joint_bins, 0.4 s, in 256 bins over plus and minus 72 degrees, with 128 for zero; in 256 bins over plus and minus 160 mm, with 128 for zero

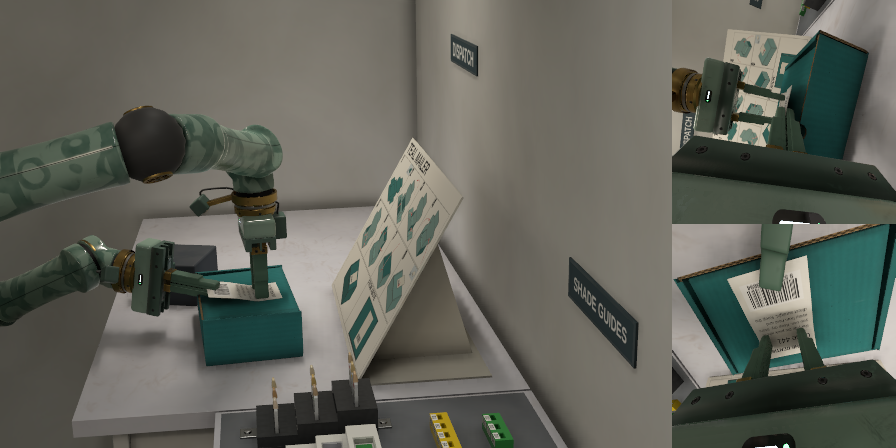R joints 117 27 -120 74 -95 87 -142, 597 -197 85, 1 0 -100, 38 92 0, 36. L joints 33 -3 -48 99 15 -40 115, 529 -162 87, 67 -72 -14, -14 6 -99, 0. Torso joints 269. Base. Camera -115 -1544 610, 52 81 -27, 84 -54 -3

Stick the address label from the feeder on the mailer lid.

128 128 128 128 128 128 128 83 128 132 128 138 132 120 131 67 128 128 128 128
